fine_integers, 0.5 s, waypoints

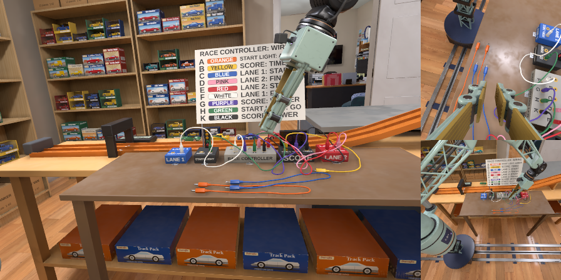R 752 373 170, -45 -2 -89, -13 99 5, 20. Base. Camera 708 -307 303, -17 95 -25, 99 16 -7
75210,37286,17033,1858,-26631,-193,2042,0,0,0

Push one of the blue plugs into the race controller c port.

69156,31193,9214,894,-21944,256,2041,17,7,1
